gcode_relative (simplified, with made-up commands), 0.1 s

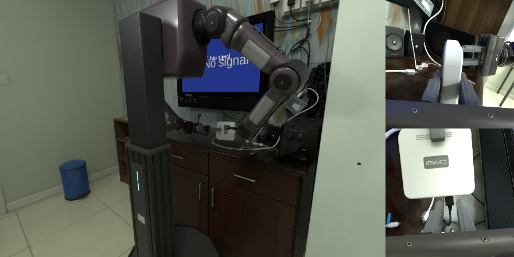R 442 -125 893, 78 59 -21, 20 7 98, 21. L 418 -13 881, 33 -94 0, -92 -33 21, 27. Base. Camera -547 -613 1145, 74 63 -22, 64 -77 -2

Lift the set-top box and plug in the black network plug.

T1 G91 G1 X-6.7 Y-3.7 Z5.6 A0.5 B1.6 C-1.5 S20.7
T2 G91 G1 X-2.4 Y0.7 Z-0.2 A-0.3 B1.7 C-0.5 S0.0
